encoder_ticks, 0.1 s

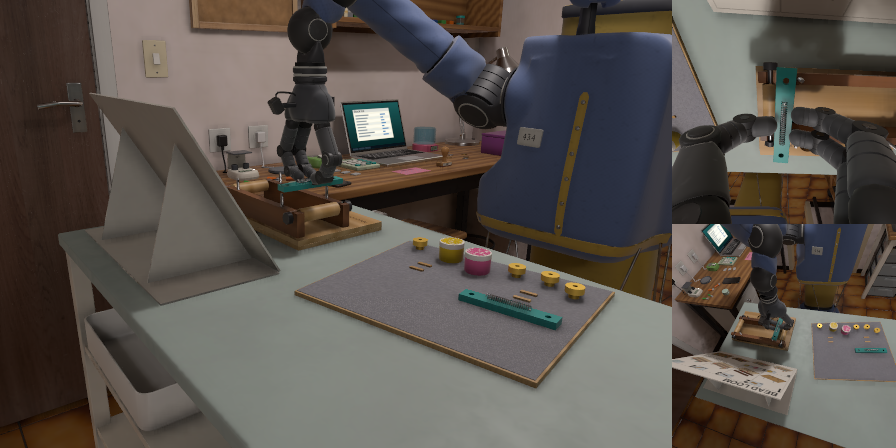R joints 137 31 -128 113 -66 32 -101, 695 -176 109, 0 0 -100, -6 -100 0, 15, tips 0 -20 159, 15 17 160, -15 17 160. Torso joints 453. Base. Camera 1281 591 319, -62 -73 -29, -76 65 0
3610,2404,593,3337,1302,2407,896,15,0,-20,159,15,17,160,-15,17,160,453,0,0,2048

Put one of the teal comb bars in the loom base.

3611,2408,589,3342,1303,2400,882,0,0,-15,157,15,13,158,-15,14,158,453,0,0,2048
